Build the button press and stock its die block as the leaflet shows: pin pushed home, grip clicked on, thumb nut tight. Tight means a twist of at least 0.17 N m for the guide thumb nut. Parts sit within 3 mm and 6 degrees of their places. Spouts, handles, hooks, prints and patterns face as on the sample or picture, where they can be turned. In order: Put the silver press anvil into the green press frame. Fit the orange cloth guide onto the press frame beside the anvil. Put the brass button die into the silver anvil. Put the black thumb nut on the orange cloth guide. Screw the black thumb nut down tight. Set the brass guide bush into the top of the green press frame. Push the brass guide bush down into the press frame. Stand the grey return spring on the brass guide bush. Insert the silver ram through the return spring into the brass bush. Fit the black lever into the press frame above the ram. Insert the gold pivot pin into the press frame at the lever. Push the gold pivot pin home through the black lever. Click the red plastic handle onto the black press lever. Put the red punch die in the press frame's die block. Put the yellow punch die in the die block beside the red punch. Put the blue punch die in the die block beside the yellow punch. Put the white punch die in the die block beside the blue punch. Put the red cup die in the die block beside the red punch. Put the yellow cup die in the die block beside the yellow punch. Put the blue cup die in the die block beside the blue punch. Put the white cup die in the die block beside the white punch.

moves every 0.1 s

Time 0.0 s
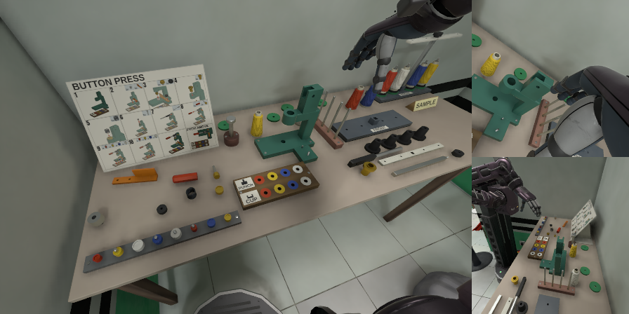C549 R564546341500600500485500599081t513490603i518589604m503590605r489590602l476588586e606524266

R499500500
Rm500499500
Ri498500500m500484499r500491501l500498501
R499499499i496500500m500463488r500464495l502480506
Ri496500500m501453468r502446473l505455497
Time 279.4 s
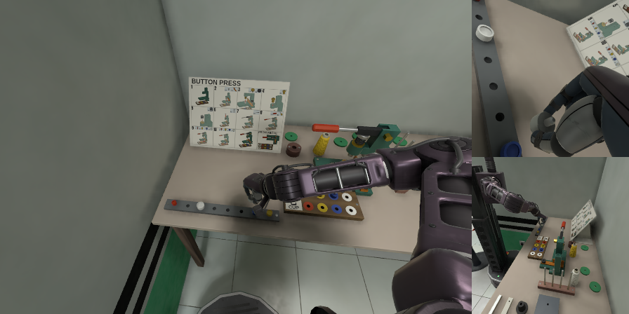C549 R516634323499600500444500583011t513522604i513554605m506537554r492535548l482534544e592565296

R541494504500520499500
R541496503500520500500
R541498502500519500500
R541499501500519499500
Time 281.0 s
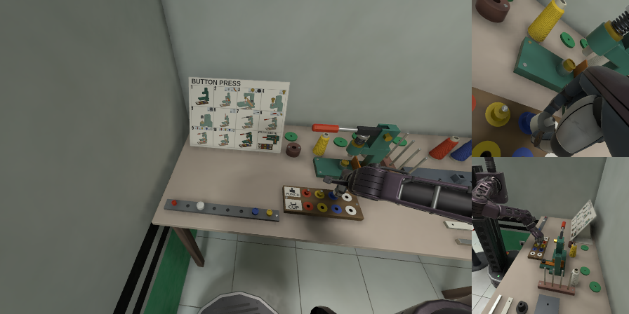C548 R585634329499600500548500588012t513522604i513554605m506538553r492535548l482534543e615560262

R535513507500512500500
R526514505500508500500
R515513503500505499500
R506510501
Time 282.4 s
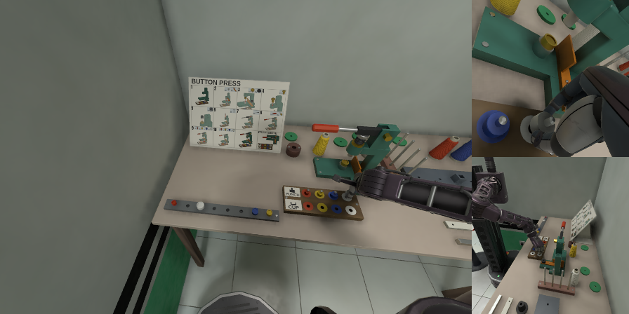C549 R597642332502600500559499581012t513522604i513554605m506538553r492535548l482534543e614562264

R499505499
R499505499
R499505500
R499505500
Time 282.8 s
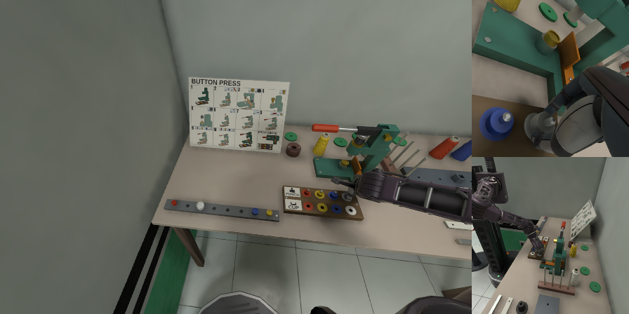C549 R597644332502600500559499581012t513522604i513554605m506538553r492535548l482534543e613562265

R499505500
hold
hold
hold
hold
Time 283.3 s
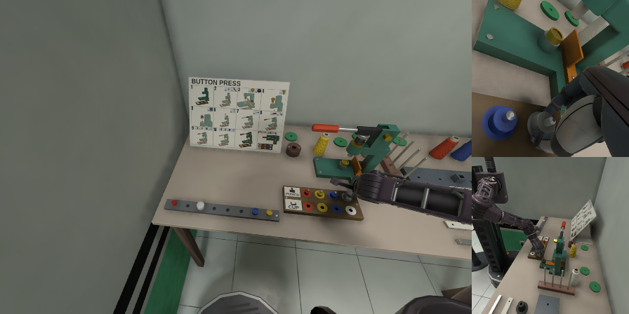C549 R597645332502600500559499581012t513522604i513554605m506538553r492535548l482534543e613563266

Re500496503
Re499492506
hold
Re499493506
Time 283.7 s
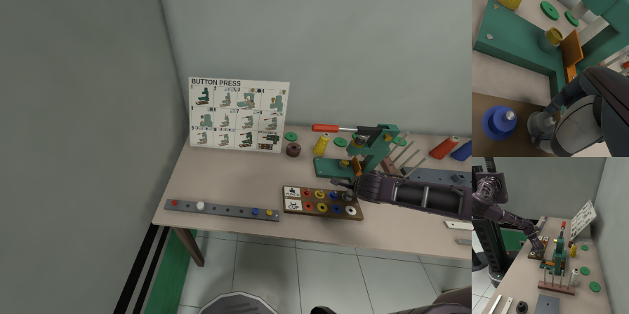C549 R597645332502600500559499581012t513522604i513554605m506538553r492535548l482534543e613561267

Re499491506
Re498491508
hold
hold
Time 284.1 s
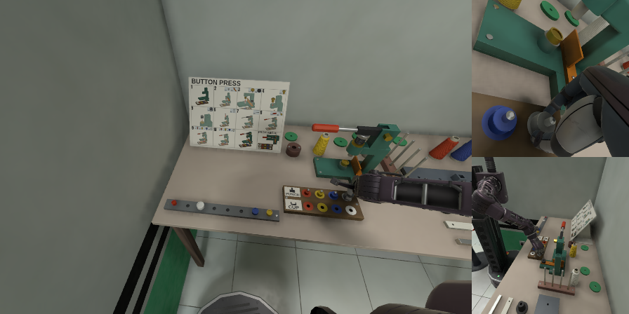C549 R597645332502600500559499581012t513522604i513554605m506538553r492535548l482534543e612558269

hold
Rt501507499i501492498r500501499
R499499499t500502500i500497500r500500499
R499498499t500499500i500501500r500499500
R499497500t500497500i500503500r500500501
R499496500t500495500i500505500
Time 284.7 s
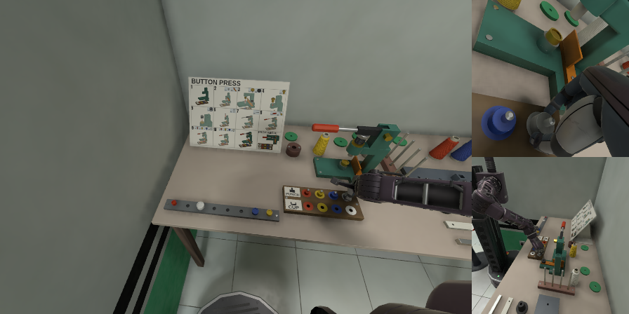C549 R597644332502600500559499581015t513519604i512556605m506538553r492535548l482534543e612558269

R499494500t500492500i500510500m500499504r500500503l500500502e502502493
R497488500500499500500t500495500i500507500m500500505r500499503l500499502e504503488
R494483500500498500500m499500505r500497504l500499505e504503488
R486480502500496500500m499500505r500498503l500500503e502501492
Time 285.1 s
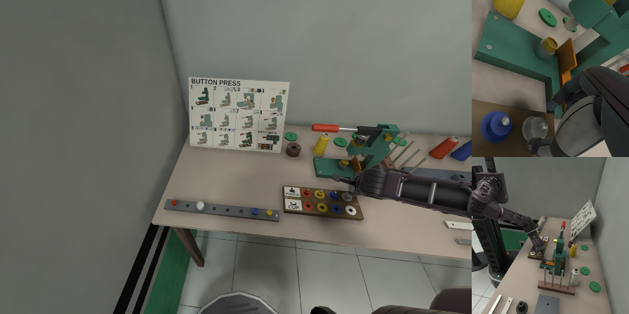C548 R596639332502600500557499582025t513514604i512564606m505538558r492533551l482533546e613559266

R476481504500493500500r500499503l500500502e500501498
R463486506500488500500m500499503l500500501e496503506
R453491507500484500500r500501503l501499503
R446494508500482500500
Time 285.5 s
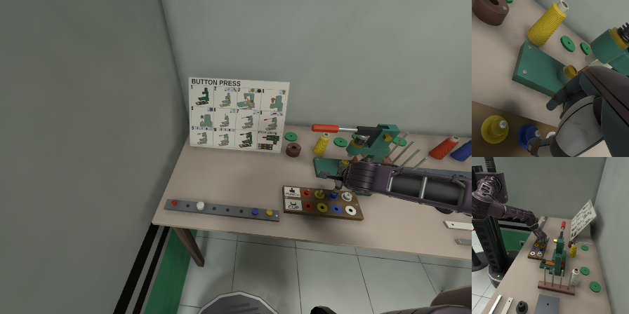C548 R581634334502600500542499591024t513514604i513564606m505536562r492533555l482533549e612560268

R442495509500481500500m500500501l500500501
R442495508500481500500l500500501
R443495505500481501500
R444494502500480501500e483498527
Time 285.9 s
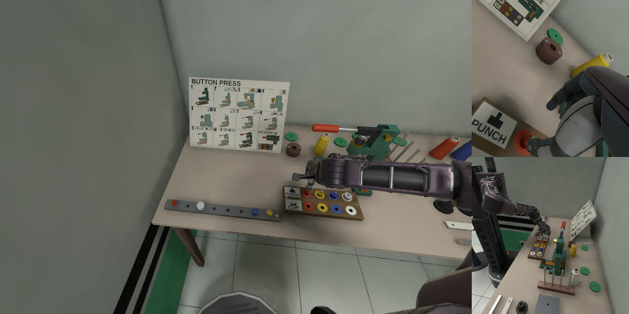C549 R557632337501600500516500599024t513514604i513564606m505536562r492534556l482533550e607560279

R445493500500480501500e482495527
R446492498500480500500
R446492496500480500500
R445491495500480500500
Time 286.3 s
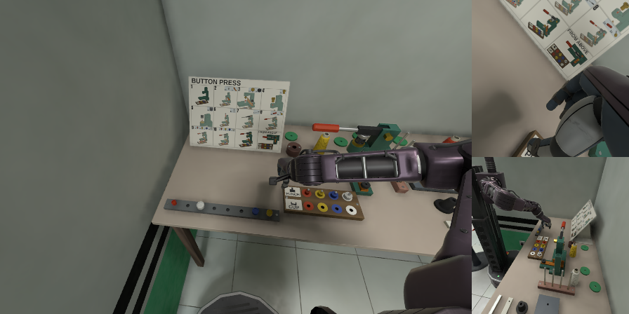C549 R536629336501600501488500599024t513514604i513564606m505536562r492534556l482533551e598558290

R445491494500480501500e473495526
R445491495500480501500
R445492495500480501500
R446492495499480500500
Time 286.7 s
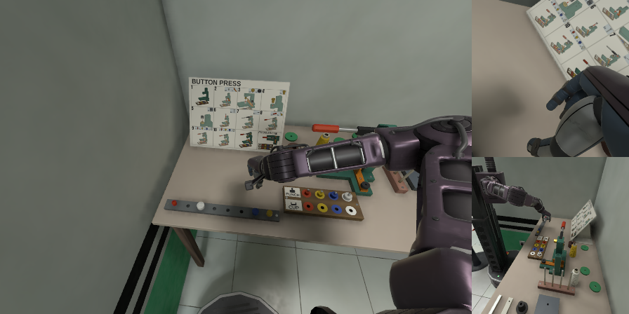C549 R514626334501600501461500592024t513514604i513564606m505536562r492534556l482533551e587557301

R446492495499480500500e466493523
R445491495500480501500
R446492494500481501500e463491518
R445494493500480501500e458491517
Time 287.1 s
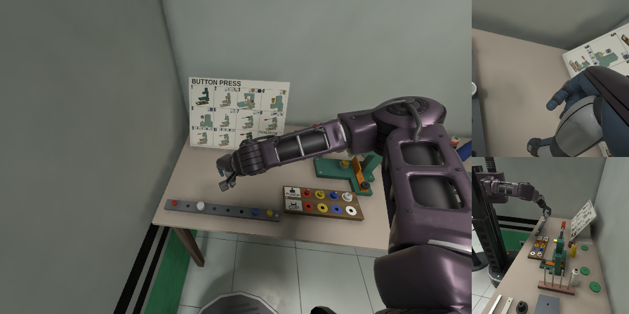C549 R492623332500600500437500578024t513514604i513564606m505536562r492534556l482533551e571554310

R445496493500480500500
R445498492500480500500
R444501490500481501500
R444504489500481501500
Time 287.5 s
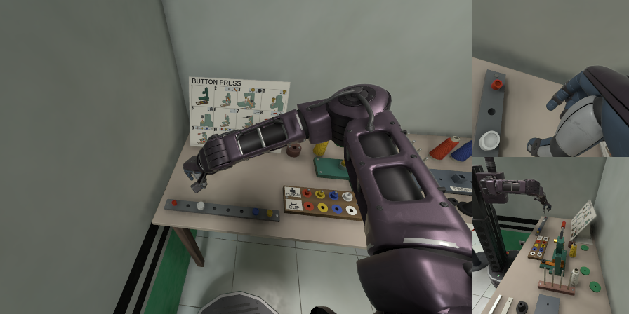C549 R469623328500600500418500557024t513514604i513564606m505536562r492534556l482533551e553552315

R446506489500482501500e451500504
R453511490500484500500
R462516492501487500500
R475519494500491501500
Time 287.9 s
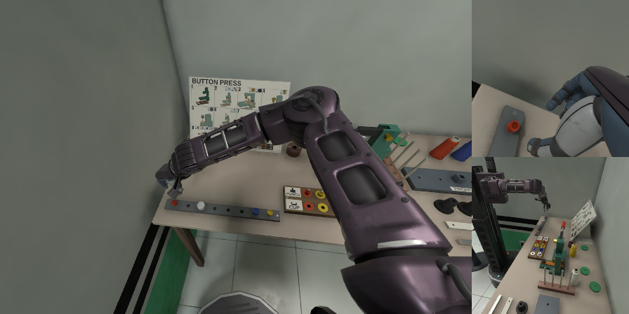C549 R452628325500600500408500539024t513514604i513564606m505536562r492534556l482533551e535554316

R486520496500495501500
R494517498
R498513499
R499506499
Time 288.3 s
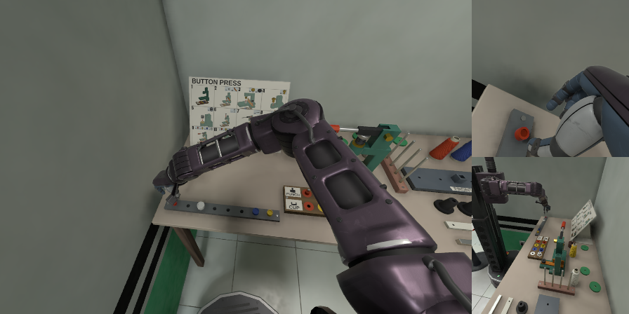C549 R449634324500600499407500536024t513514604i513564606m505536562r492534556l482533551e531559315

R499502499
hold
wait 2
R500503499t500502500i500498500
R500507499t501507500i501493499m500500499r500500499l500500499
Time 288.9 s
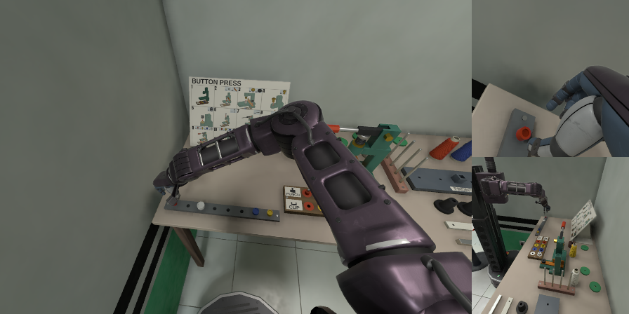C549 R449635324500600500407500536023t513514604i513564606m505536562r492534556l482533551e531560315

R500513499t500501500i500498500m500501500r499500500
R500517499t500506499i500494499m500500499r500500499
R500519499t500499500i500501500m500500501r500500501
R500519499t500504499i500496499m500499500r500500499
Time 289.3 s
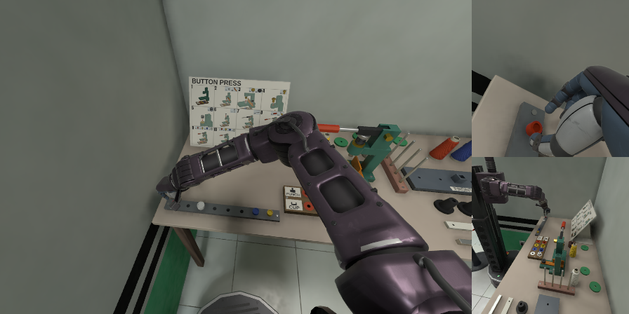C549 R449642324500600499407500536017t513518604i513560605m505536562r492534555l482533550e530565314

R500514499t500498500i500501500m500500501r500500501e499514498
R500509499t500503500i500496500m500500499r500500499e502513498
R500504499t500507499i501493499m500500498r500500498l500500498e501508499
Rt500509498i501491498m500500497l501500498e502505499
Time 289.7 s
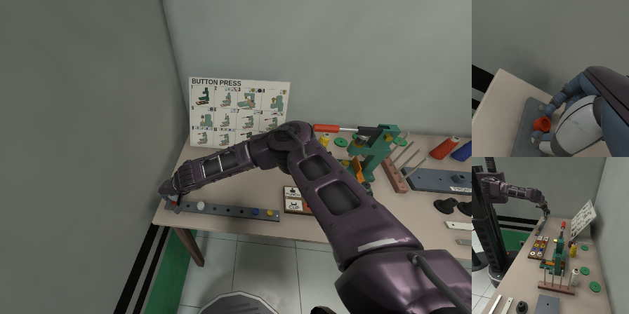C549 R449646324500600500407500536010t513523603i514554604m505536561r492534554l482533549e530570314

Rt499498501i499504501m500500501r500500501l500500501
hold
hold
Rt500504500i500495500
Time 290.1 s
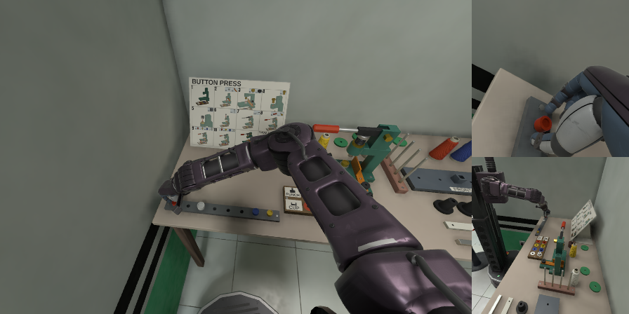C549 R449646324500600500407500536016t512520605i512560606m505536562r492534555l482533550e531571313

hold
Ri500493500
Rt500504500i500494500
Rt500504500i500494500
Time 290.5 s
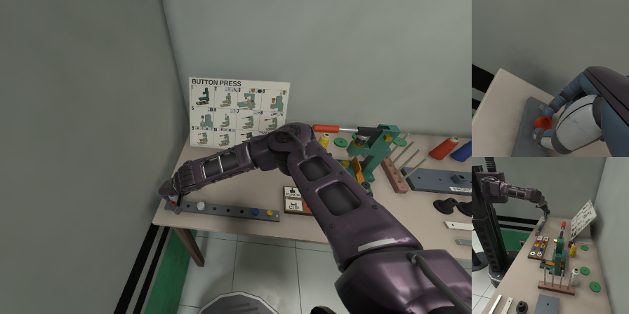C549 R449646324500600500407500536006t512525604i513552606m505536562r492534555l482533550e531571313

Ri501493499
Rt501503499i501495498
Rt501508498i501491497m500500498r500500498l501500498
Rt502511496i502490496m500500497
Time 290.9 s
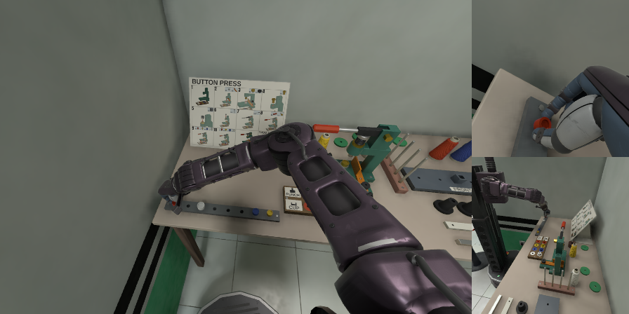C549 R449646324500600500407500536005t513525605i513549605m505536561r492534555l482533549e531571313

Rt501511497r500500497
R499498499t501512497i502490497m500500497l501500498
R499496499t501508498i501493498m500500497r500500498
R500493499t500505499i500496499r500500498l500500498
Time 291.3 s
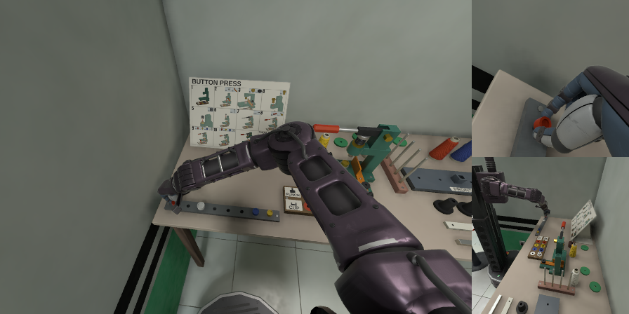C549 R449645324500600500407500536004t513526604i514550606m505537558r492534552l483533547e531571314

R503489498500499500500i500495499m500500498r500500498
R509487494500497500500t501505499r500501498l500501499
R518487490500494500500
R529489484500491499500
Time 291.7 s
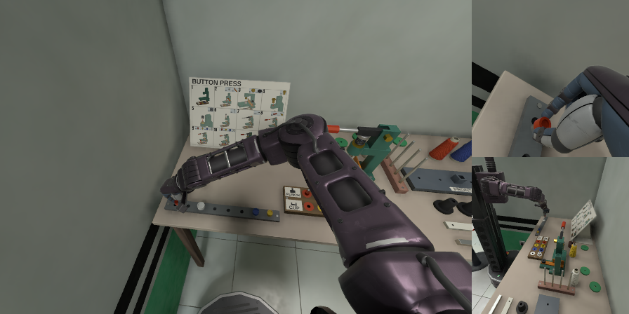C549 R455641322500600500405500531005t513526605i513550606m505537556r492534550l482534546e535567315

R539492479500489499500t501506498i501494498
R545494476500487500500t501507498i501493498e542485500
R550496476499487500500t500508497i501492497l500500499e542482498
R552497478499489499500t501510497i502491497m500501499r500501499
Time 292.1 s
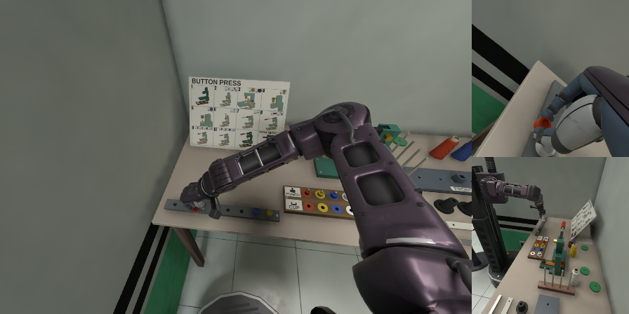C549 R473637313500600500401500514005t513526604i513549606m505537556r492534550l482534545e551560315

R553498480499491499500i502490496m500501498r500501498l500500498
R554497483499493499500t502511497i502490496
R555499485499494499500m500500498r499501498l500501499
R556499486500495500500i501490497m500500498l500501499e549487479
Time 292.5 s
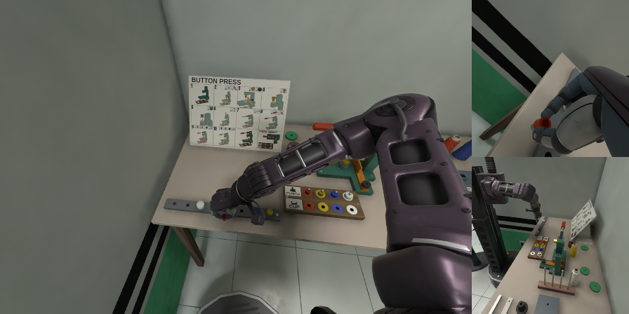C549 R495636307500600500400500505005t513526604i514549605m505538554r492536548l482534543e570554310

R555499487500496500500t501512497e548490475
R555499488500496499500e545489472
R555499491500495499500e540487470
R552499496499495499500e540489467
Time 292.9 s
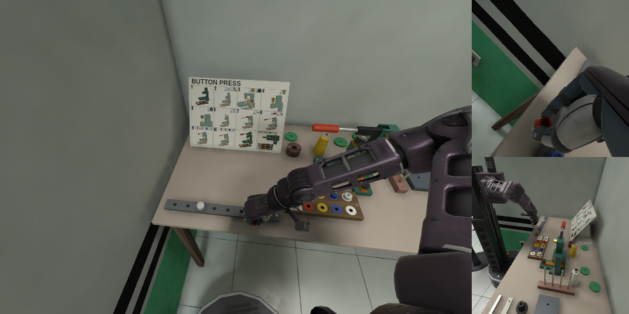C549 R518637303500600500400500498004t513527604i513550606m505538553r491536547l482535543e589551299

R548499503499496499500e540504462
R545500509499496499500e540518458
R546499516500495499500t501509497
R548498522500495500500t501508498i501491497
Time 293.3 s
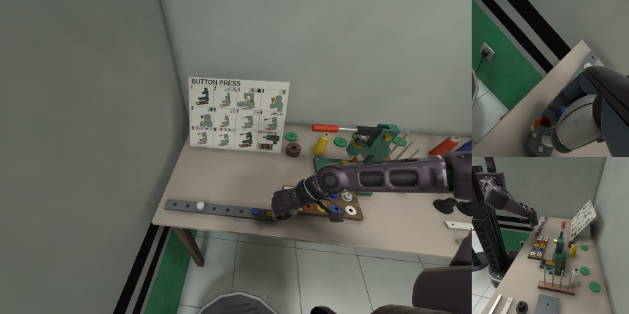C548 R537636308501600499400500493005t513527604i513550606m505538553r491536547l482535543e604555284

R549498527500495500500t501505499i501494498m500500501
R547499528500495500500m500500502r500499501l500500501
R543502526500495499500t501508498i501493498e503510493
R535506522501496499500t501509497
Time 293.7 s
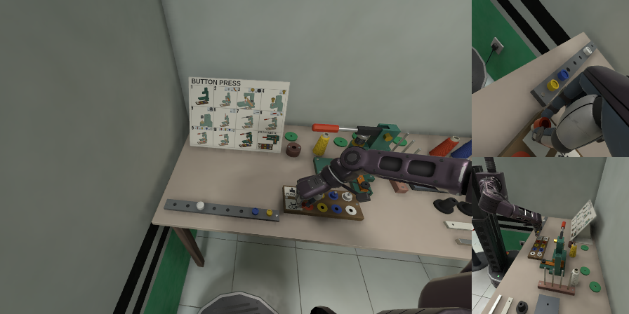C549 R555636319500600499401500486005t513526605i513550606m506537554r491535548l481535544e608559277

R526509516t501510497i501491497
R516509510500499499500t501507498i501493498m500500499r500501500
R507509504500499499500t501504499i501495498m500500501
R502507502r500500501l501499501
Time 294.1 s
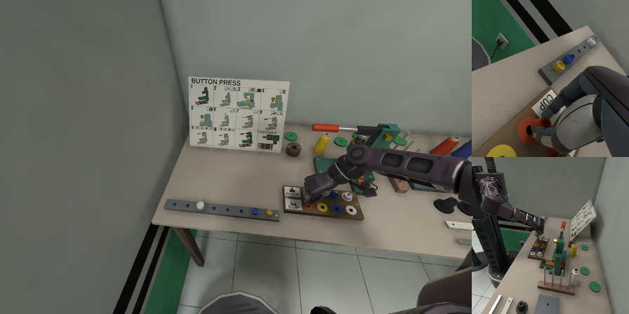C549 R562640322501600499401500484005t513526604i513550606m506537555r491536548l481535544e607561278

R499504500r500499502
Rt500505499m500499501l501499501
hold
hold
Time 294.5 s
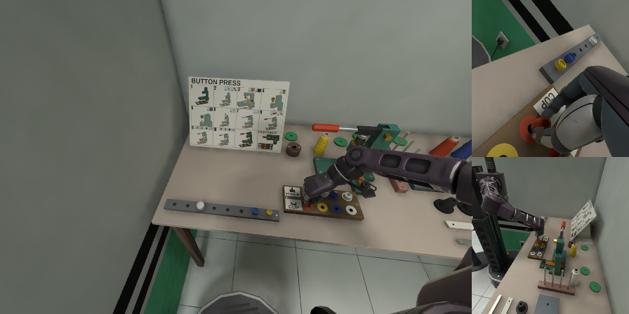C549 R562641323501600499401501484005t513526605i513550605m506537556r491535550l482534545e607561279

hold
R499499499501500498500
R499499498502500497500
R499500498502500497500
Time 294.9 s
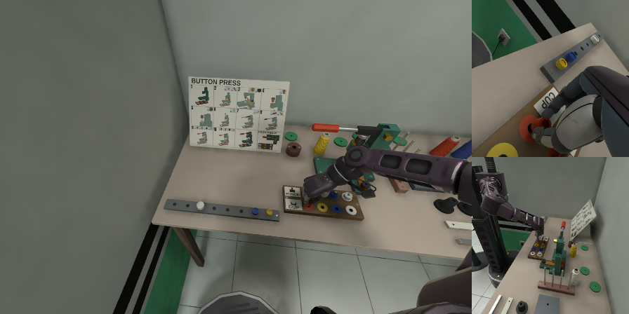C549 R562641322503600501401503485005t513526605i513550605m506537556r491535550l482534545e607561278

R499501498502500497500
R499503499
R499504499
R499505499
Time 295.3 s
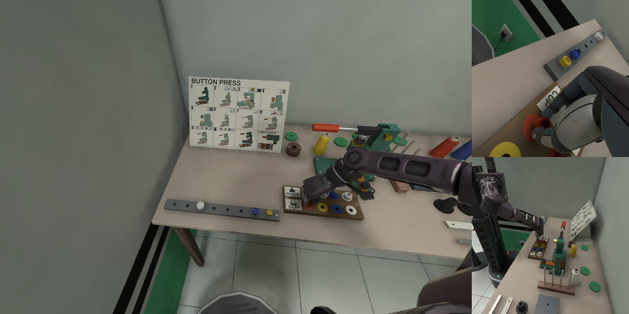C549 R562642322505600502401506485005t513526605i513550605m506537556r491535550l482534545e607561278

R499505500
R499506500
R499505500
R500503499
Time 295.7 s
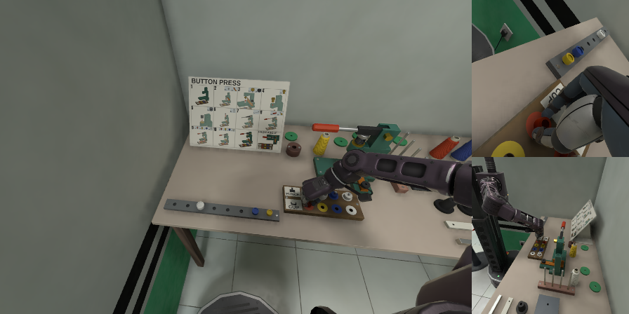C549 R562645322505600502401506485005t513526605i513550605m506537556r491535550l482534545e606562279

hold
R499500499
hold
hold
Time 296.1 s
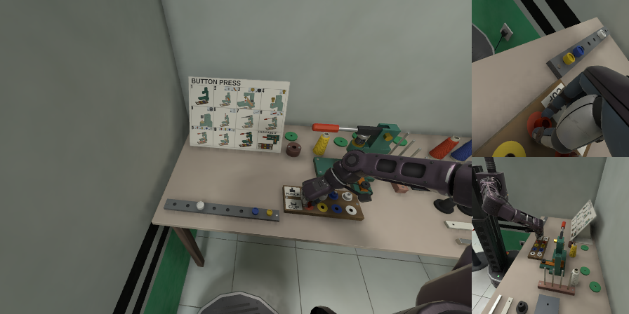C549 R562645322505600503401506485005t513526605i513550605m506537556r491535550l482534545e606562279

Rt500503499i500498499
R499499499t500499500i500501500
R500498499t500498500i500502500
R500497500t500496500i500504500
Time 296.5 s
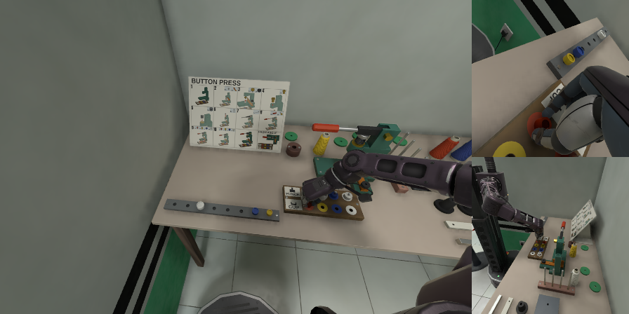C549 R562644322505600502401506485007t513524605i513551605m506537556r491535550l482534545e607562279

R499496500t500490500i499511500m500500502r500500501l500500501
R498495500t500493500i499510500r500500502l500499503
R496490499500499500500
R493484499500498500500i500502500m500500504r500500502l500500503
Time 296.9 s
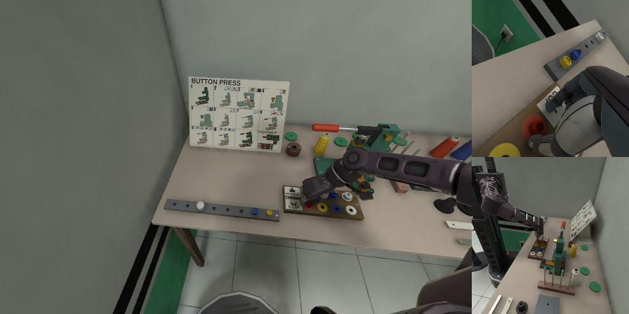C549 R561641322505600502401506484020t513517605i512562605m506537558r491535552l482533548e607561279

R485480499500495500500m500500504r500500502
R478480499499491501500
R470481498499487501500r500500502l501500501e491492515
R465483496499485502500e487491520
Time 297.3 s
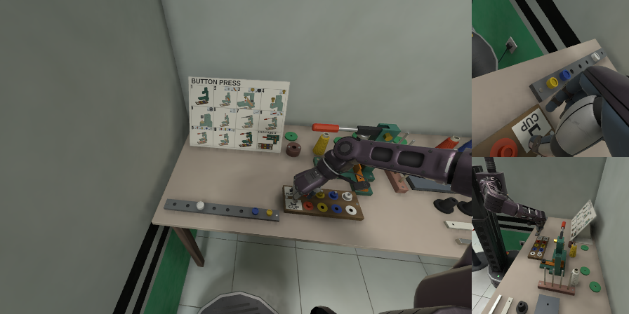C549 R552634322504600502405504470020t512517605i513562605m506536562r491535554l482533549e605559281

R463484493499483502500m500500501e485494521
R463485491498483502500r500499501
R464486490498483501500
R465489491499484501500
